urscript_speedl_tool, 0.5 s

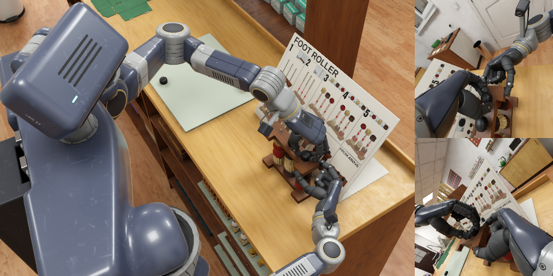R 169 976 660, -52 0 86, 86 0 52, 33, tips 15 13 124, 15 77 125, 6 45 63, -10 43 56, -22 42 51. L 165 951 688, -1 100 1, -92 -1 39, 23, tips 16 -27 124, 23 -65 125, 6 -65 125, -10 -41 57, -22 -41 51. Base. Camera 1972, -8 78 62, 100 10 0

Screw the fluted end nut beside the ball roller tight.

speedl(in_tool([0.000, 0.000, 0.000, 0.00, 0.00, 0.00]), a=5) # right
rq_move(207) # right
set_thumb([0.000, 0.000, 0.000]) # right
set_index([0.000, 0.000, 0.000]) # right
set_middle([0.000, 0.000, 0.000]) # right
set_ring([0.000, 0.000, 0.000]) # right
set_little([0.000, 0.000, 0.000]) # right
speedl(in_tool([-0.002, -0.001, 0.000, 0.00, -0.01, 1.57]), a=5) # left
rq_move(235) # left
set_thumb([0.000, -0.007, -0.003]) # left
set_index([0.000, 0.004, -0.001]) # left
set_middle([0.000, 0.003, 0.000]) # left
set_ring([-0.002, -0.002, -0.001]) # left
set_little([0.000, 0.000, 0.000]) # left
set_base([0.000, 0.000, 0.000])
